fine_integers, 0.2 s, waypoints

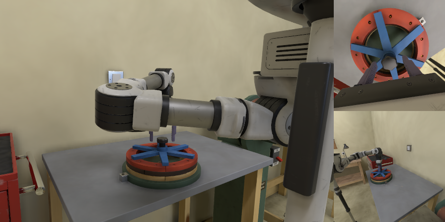R 646 41 126, 0 0 -100, -51 -86 0, 70. Base. Camera -7 499 351, 80 -58 -15, -59 -81 3
64638,4083,12648,-30285,8288,-1,7040,0,0,0

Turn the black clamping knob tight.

64642,4080,13311,-30280,8179,90,7040,-18,5,1
